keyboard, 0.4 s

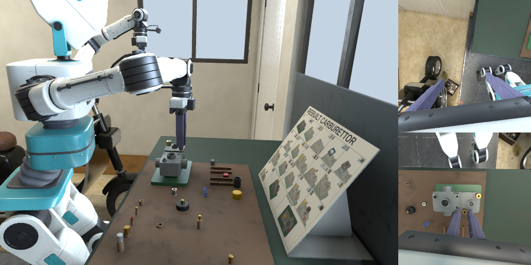R -55 333 955, 0 100 0, 18 0 98, 20. L -279 137 1450, 0 100 0, 22 0 -98, 128. Base. Camera 455, 1 29 96, 100 -2 0

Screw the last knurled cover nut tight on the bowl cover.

R> q47
